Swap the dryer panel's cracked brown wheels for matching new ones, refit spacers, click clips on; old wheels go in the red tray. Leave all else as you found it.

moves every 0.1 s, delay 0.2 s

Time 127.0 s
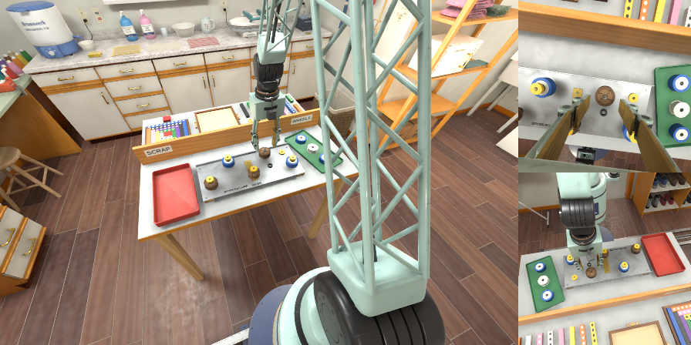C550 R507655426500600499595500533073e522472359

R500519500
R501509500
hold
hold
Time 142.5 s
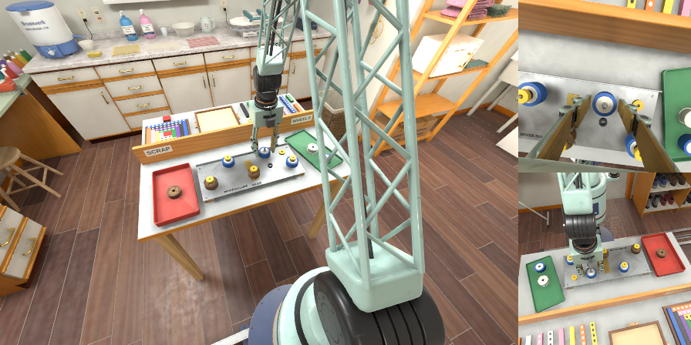C550 R506663427500600500595500533070e520478366

R517484463
R517506462
R512525473
R505531487
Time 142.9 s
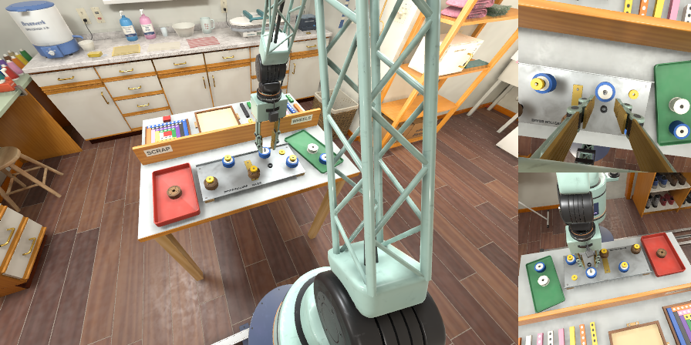C550 R510652420500600501595500533043e523469356

R502522494
R500510498
R500504500
hold
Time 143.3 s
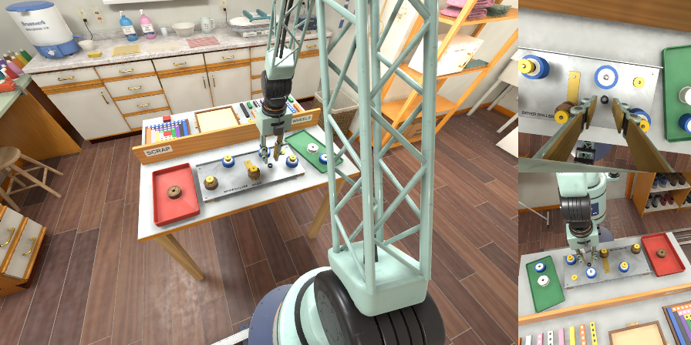C550 R513661412499600501595500533040e524472360

hold
R500510500
R500519500
R500522500
